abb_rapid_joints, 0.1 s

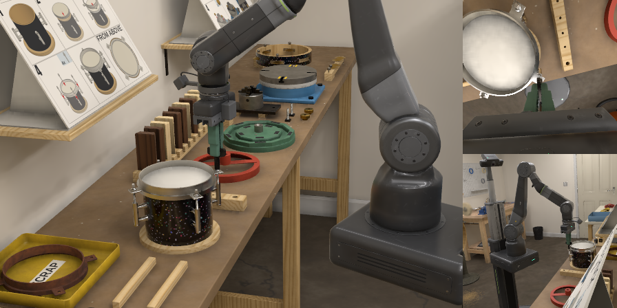R joints -29 26 99 0 55 18, 448 145 1025, 0 0 -100, 20 -98 0, 5. Torso joints 509. Base. Camera -594 1350 1618, 60 -72 -36, -78 -63 -3
MoveAbsJ [-29.5,26.0,99.4,-0.1,54.6,17.8], vmax, fine, tool0;
g_MoveTo 5.3;
Set_torso [509.1];
Set_base [0.0,0.0,0.0];

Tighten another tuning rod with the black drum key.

MoveAbsJ [-29.5,25.9,99.4,-0.1,54.7,16.6], vmax, fine, tool0;
g_MoveTo 0.3;
